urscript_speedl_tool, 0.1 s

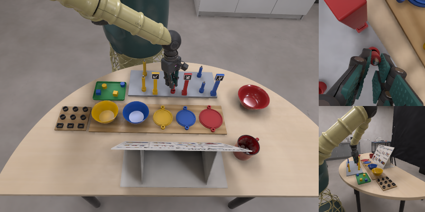R 87 754 688, 9 99 -11, -77 0 -64, 14. Camera 827, 3 81 58, 100 -4 0

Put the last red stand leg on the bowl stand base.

speedl(in_tool([-0.001, -0.004, 0.026, 0.00, 0.00, 0.00]), a=5)
rq_move(255)
